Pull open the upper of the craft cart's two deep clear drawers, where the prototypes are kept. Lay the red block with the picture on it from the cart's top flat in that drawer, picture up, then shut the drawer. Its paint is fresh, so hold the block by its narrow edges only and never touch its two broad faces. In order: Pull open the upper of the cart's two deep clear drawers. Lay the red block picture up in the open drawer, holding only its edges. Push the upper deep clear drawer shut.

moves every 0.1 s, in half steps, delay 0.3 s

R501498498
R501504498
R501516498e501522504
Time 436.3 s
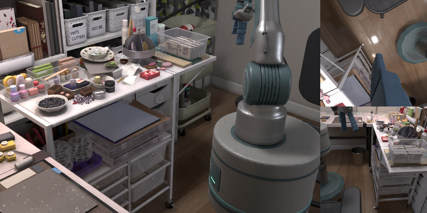C527 R589629663500600500504500400090e585530574

R501534498e499538502
R499546496e499548504
R499548498e500548506
R501544498e500546506
R501534498e499542502
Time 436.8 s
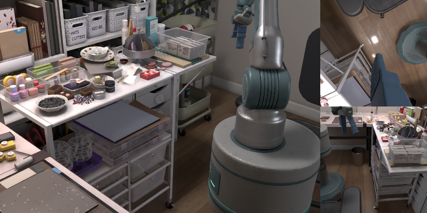C527 R590634663499600500504500400090e585534574

R501518498e501534498
hold
hold
hold
hold
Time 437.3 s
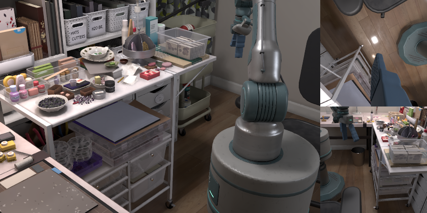C527 R589644663499600500504500400090e585544574

R499502498500500500460
R493508494502502499460
R484520490505502495460
R471540486511502491460
R458560480515504490473
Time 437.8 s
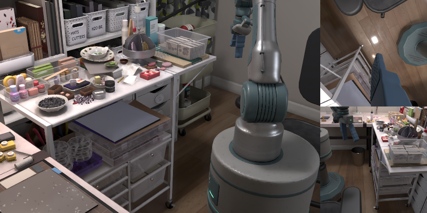C527 R589644663500600500504500400086e585545574

R446574477519504491500
R441580474521502493500
R439584473521502498500
R439584473522500502500
R437582473521500508500
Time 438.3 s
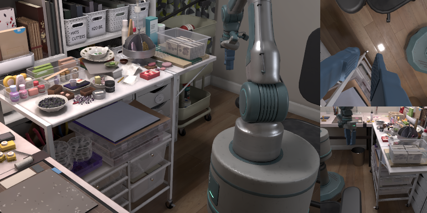C527 R579659659508599512501512401024e579543572

R435582472519500513500
R435584472518500519500
R435584472515500523500
R435584472512502526500
R434584470511502528500
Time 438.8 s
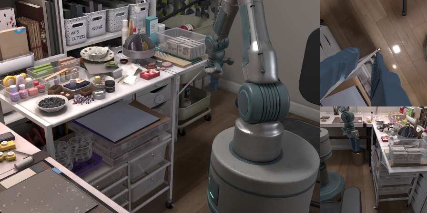C527 R562682652504595530499530405024e571545574

R434586468511504530500
R432586467508504531500
R434582470505504535500
R437580471505506536500
R439576473502506540500
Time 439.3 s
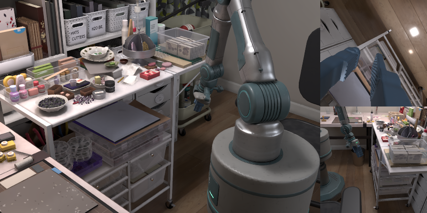C527 R544705645483590540489539409024e564556585

R442572476497506541500
R446568477495508540500
R450564478496508538500
R453562483496508538500
R458558489495508540500
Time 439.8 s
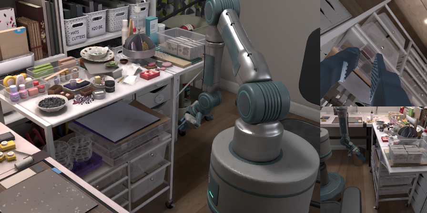C527 R527726638457579543471533410024e558578600

R464558494495506540500
R468556502498506539500
R471554509500508539500
R474554514500508539500
R479554517502506540500
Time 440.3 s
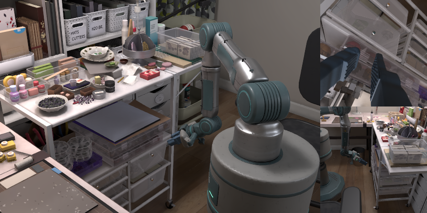C527 R515742635435562544456517412024e556605611

R483550518504506538500
R487546519505504535500
R487540517506502531500
R492528512506500522500
R497516510507502514500
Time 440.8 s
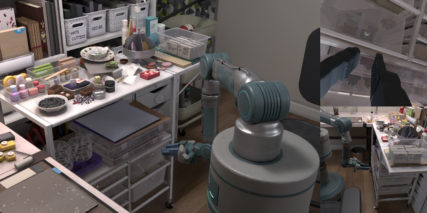C527 R507756638420535548448500414024e558636613

R500504506504502507500
hold
R502498501
hold
hold
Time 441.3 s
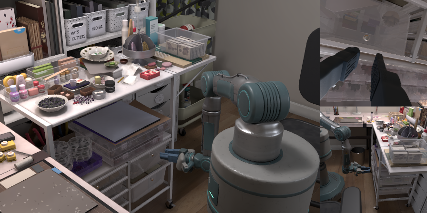C527 R505762640416520550449495414024e560654610

hold
R502496501
R502494499
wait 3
R497502503
R492510508
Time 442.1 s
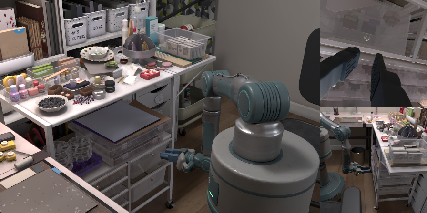C527 R506762640416521550448496415024e560654611

R482520512
R475528516
R472532519
R471532521
R471526521
R473518522
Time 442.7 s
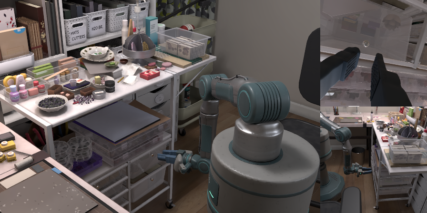C527 R502766643416520550449495414024e557658609

R476510520501500498500
R478502521
R483498516
R488496513
R492496508
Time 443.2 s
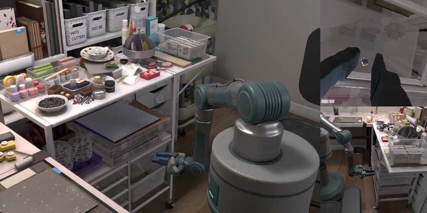C527 R494773649416520550449496414024e553666605

hold
R498496501
hold
hold
R498496501500498500476
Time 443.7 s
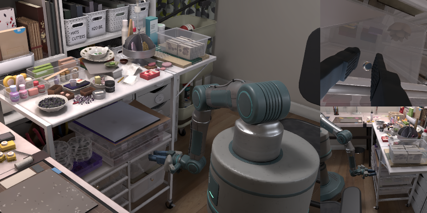C527 R492773652416521550448496415024e552666604

hold
R498496499
hold
R499496496
R505496491
R515496481
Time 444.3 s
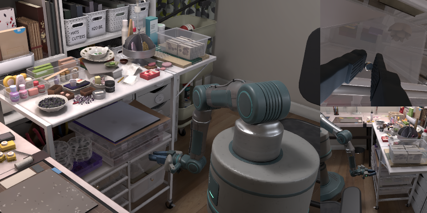C527 R492773652416521550449496414014e552666604

R532496467
R548498451
R562498440499498502500
R569498436
R483498516500500500500
hold
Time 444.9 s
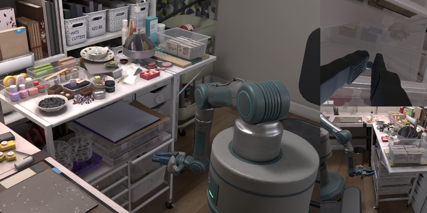C527 R497773648415521549449496414000e555665606

hold
R507498496
hold
R501496498500500500518
R500496500501496502500
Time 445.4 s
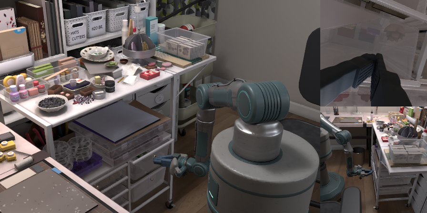C527 R498774646415521548450496414000e556666605

R499494502501492504500
R499494504502488507500
R497494505504484507500
R494494507504482507500
R494494509502486507500
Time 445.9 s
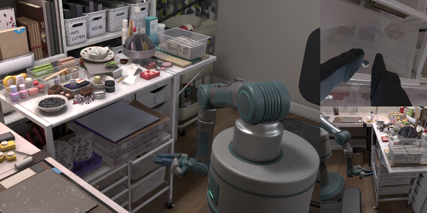C527 R498773646414520546452495412018e557666606

R491496504501492504500
R491496504
R490496506
R493498504
R495498503
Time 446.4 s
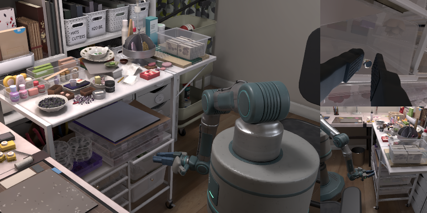C527 R496772648407513536464495407018e561672604

hold
hold
R496496499500498500483
R496496501
hold
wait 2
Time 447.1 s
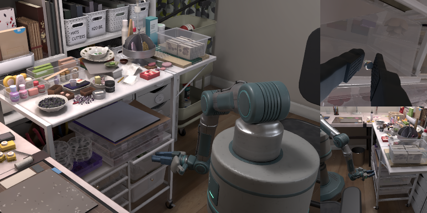C527 R495772649408513536463495407017e560672604

hold
R501496498
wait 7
R501496498500500500510
R498496499
R495496503
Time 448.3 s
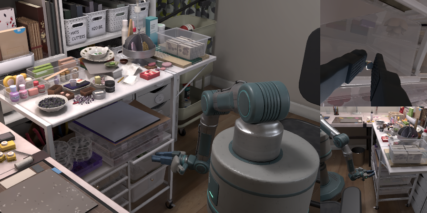C527 R495772649407513535464495407013e561672604

hold
R496496507
R497496505500500500495
hold
hold
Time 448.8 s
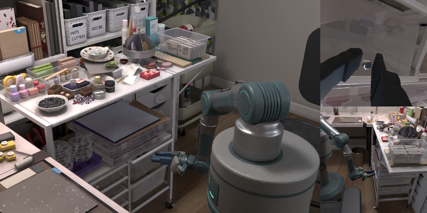C527 R494772649407513535464495407020e560672604

hold
R501498498
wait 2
R498500501
R495504503
hold
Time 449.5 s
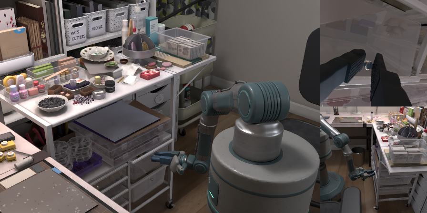C527 R494772650407513535464495407015e560672604

hold
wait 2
R498498501500500500485
hold
R498498499
hold
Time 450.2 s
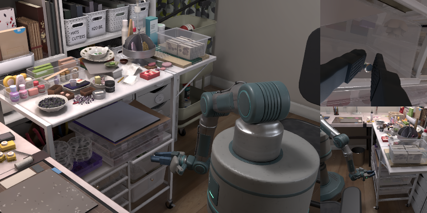C527 R494773650407513535464495407015e560674603

R499496498
hold
R501496496
R503496495
R507496489
R512496487
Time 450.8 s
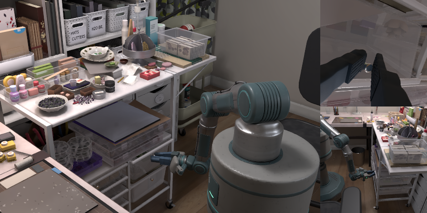C527 R494773650407513536464495407014e560674603

R518496480
R523496477
R528496472
R531496469
R537496464
R540496461
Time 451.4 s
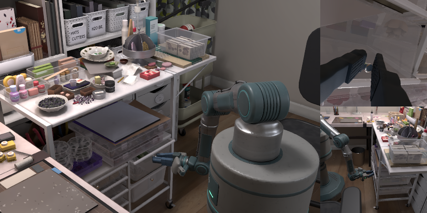C527 R496773648407513536464495407014e561672604

R543496458
R545496456
R545496456
R545496456
R545496456
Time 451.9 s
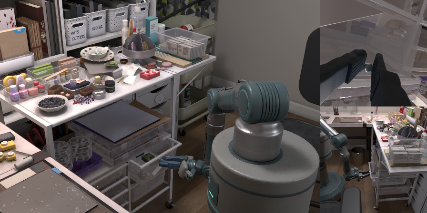C527 R505773640407513536464495407014e567671606

R547496455499498502500
R547496455
R546496454
R545496456
R546496454
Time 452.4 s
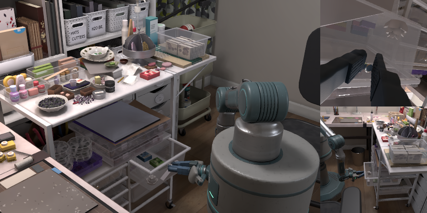C527 R516773630407513535464495407014e576670607

R547496455
R546494454
R545494456
R545494456
R542494460
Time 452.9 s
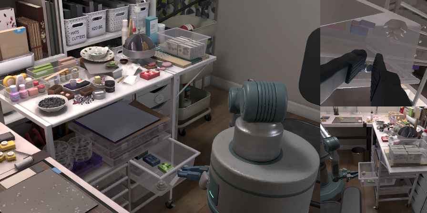C527 R527773619407513535464495407014e588671606

R534494466
R526494474
R518494480
R512494485
hold
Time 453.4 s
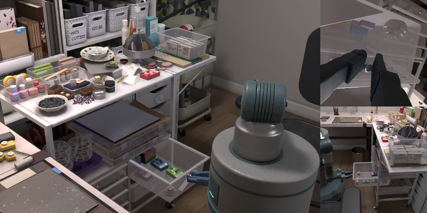C527 R537774610407513535465495407014e601672604

hold
hold
R501498498500500500500
hold
hold
hold
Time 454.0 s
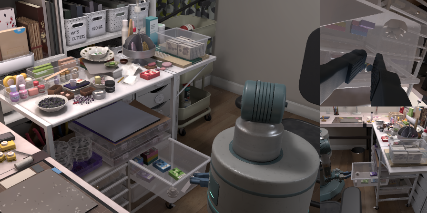C527 R539774608407513535465495407014e604672603

R500498500
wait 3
R500498500500500500510
R500498500500500500505
hold
hold
R499498498
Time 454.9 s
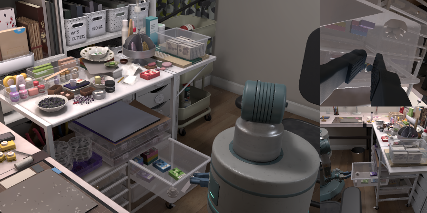C527 R539774608407513534465495406016e604672603

R505496491
R513494483498502499500
R528490474497508497500
R535488470495510495500
R532488473493510494500
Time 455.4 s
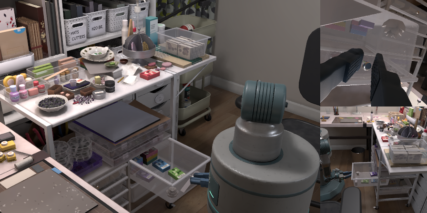C527 R540773607407513535464495407019e605672603

R522490481495508495500
R511492491
R503496497
R501498498500500500500
hold
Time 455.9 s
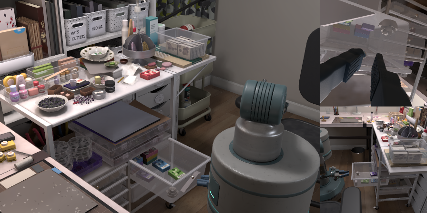C527 R547771601411519542456493410019e616669601

R498498499498500499540
R498492499495500497540
R500484500491502494540
R502470501484502490532
R500460500477500485500
R498450499474498481500
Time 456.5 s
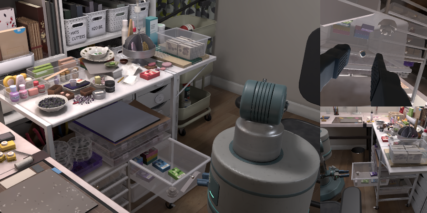C527 R548770601412522541456491411053e616668602

R496444501473496476500
R495442505476494473500
R492440508479492470500
R487440511482492468500
R483438516486492467500
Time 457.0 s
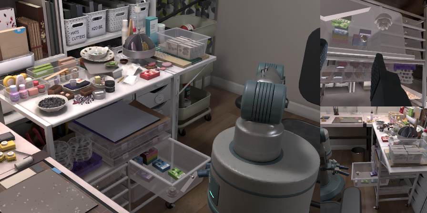C527 R547758601417545534454479414072e613645610

R480436521491492464500
R478432527493492463500
R475428533495496464500
R471424538499500465500
R469420539501506465500
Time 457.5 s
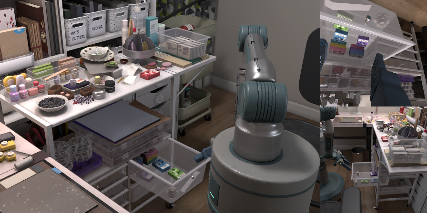C527 R544742606434572521453482414072e591607614

R468416543501512465500
R467412545502518469500
R467410545503522474500
R467410545501526480500
R467412545500532485500
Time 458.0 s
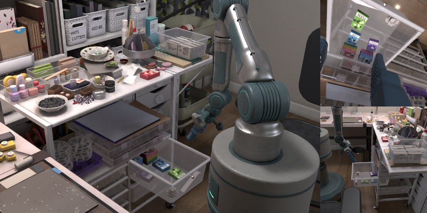C527 R536721617461589522444496417072e565572598

R470414544501534490500
R470416542500536492500
R471420540502536492500
R473424538502536494500
R473426538503538495500
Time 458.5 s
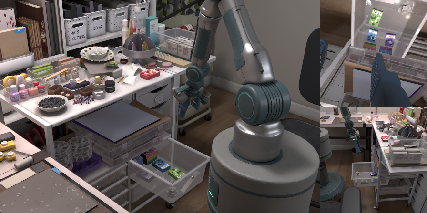C527 R527698629482594530424506435072e554551577

R474428536505538497500
R474432534504536499500
R475436533502536499500
R472442534502536501500
R470446535504538501500
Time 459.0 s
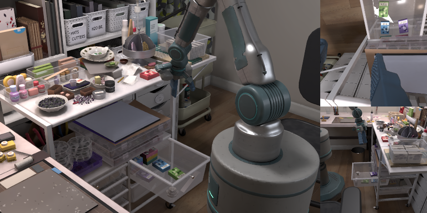C527 R519679639498594535407511466072e551544566

R467454537502538501500
R463462538501538502500
R458470540501536502500
R456474542501536502500
R455478544501536504500
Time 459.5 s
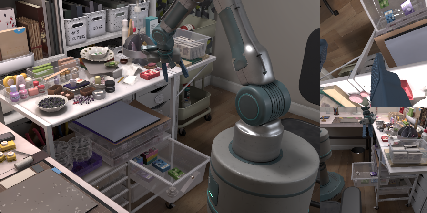C527 R510665648510593534401511500072e547545564

R453482543503536505500
R453484543503536505500
R451486543502538507500
R453486545502536507500
R453486543504534509500
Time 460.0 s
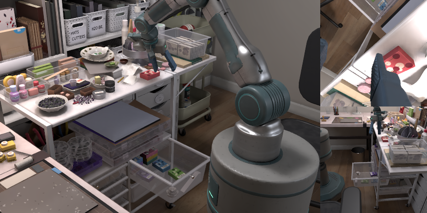C527 R498660660519594530406508533072e539555572

R456486540504532509500
R464488534504528509500
R475492524504520507500
R486492513505512505500
R495494505
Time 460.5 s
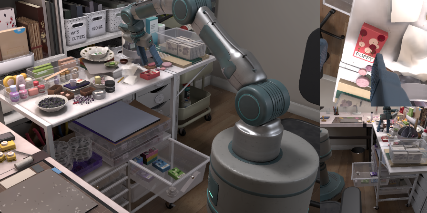C527 R485656672521595525421502562072e529571582

R500496500502502501500
R501498498500500500500
hold
hold
hold
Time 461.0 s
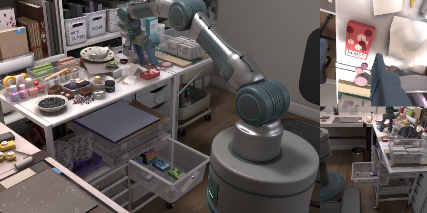C527 R482656675521595525427498568072e527578585

hold
hold
R505496497
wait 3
R502504499
R504514499
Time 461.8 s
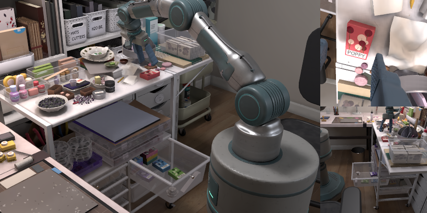C527 R482656675520595525427498568072e527578585

R508526500
R512534503500498500500
R511536505
R511534505
R512528503
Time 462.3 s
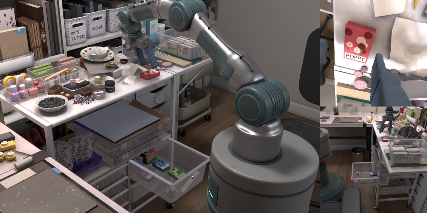C527 R483660675521595525427498568072e527578585

R510522503
R510516501
R509512498
R507506498
R505502497
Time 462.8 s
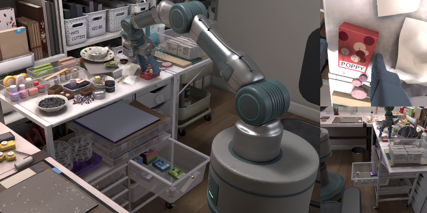C527 R485669677520595525426498567072e527581587

hold
R502498499
hold
hold
R502496499500500500476
hold
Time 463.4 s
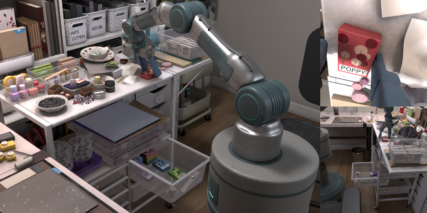C527 R486671677520595525426498567072e528581588

hold
hold
hold
hold
hold
R503492497
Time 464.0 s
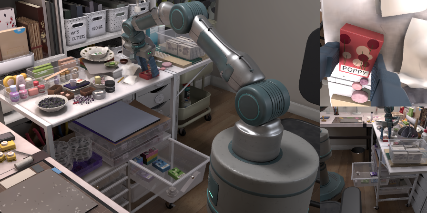C527 R486671677521595525426499567053e528581588

R503488495500500500490
R504478493
R507472489
R510464484
R513460481
R511464482
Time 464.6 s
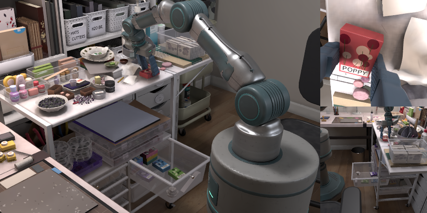C527 R487668676521595525426498567053e528580587

R510476486
R506488491500500500500
hold
hold
hold
